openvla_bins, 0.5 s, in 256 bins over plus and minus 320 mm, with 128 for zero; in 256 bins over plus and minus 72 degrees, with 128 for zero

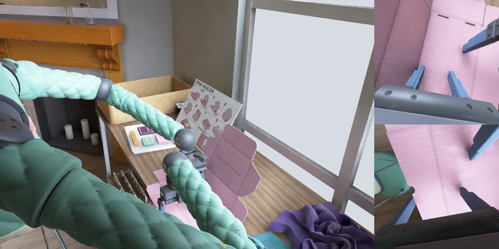R -33 317 1105, 2 89 45, 88 -24 42, 110. L 36 262 1216, 21 98 6, -88 21 -42, 57. Base. Camera 796, 0 -89 -45

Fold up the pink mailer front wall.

126 131 128 128 128 128 254 128 128 128 128 128 128 132 128 128 128
